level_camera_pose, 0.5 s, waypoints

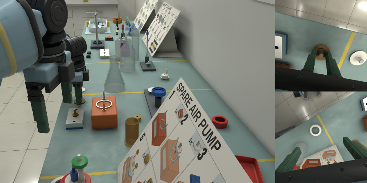R -171 287 469, 0 100 0, 15 0 99, 110. L -224 474 879, 0 100 0, -12 0 99, 26. Base. Camera 494, 1 45 89, 100 -2 0
R457572367500600500515500599110 L444618470500600500488500599026 B500500500

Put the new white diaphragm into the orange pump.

L442607481501600500488500599026
